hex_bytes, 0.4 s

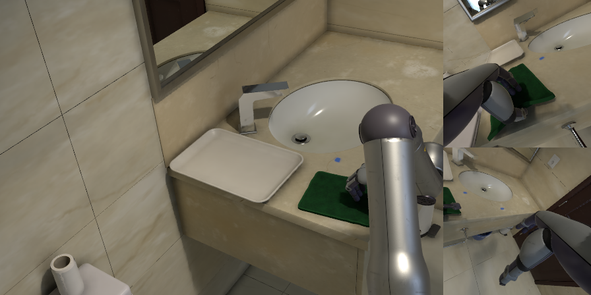R 617 748 1038, 0 100 0, -5 0 100, 106, tips 16 -12 136, 28 115 137, 5 116 138, -18 116 134. L 298 980 1110, 1 97 24, 84 12 -53, 42, tips 16 -22 136, 25 -80 138, 6 -81 138, -14 -81 133. Camera 1814, -6 58 81, 99 10 0

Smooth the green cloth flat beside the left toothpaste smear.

8008008008008008000008008008008008008008008008008008008008B77A44C18008008009A6800800800800800800800800800800800800
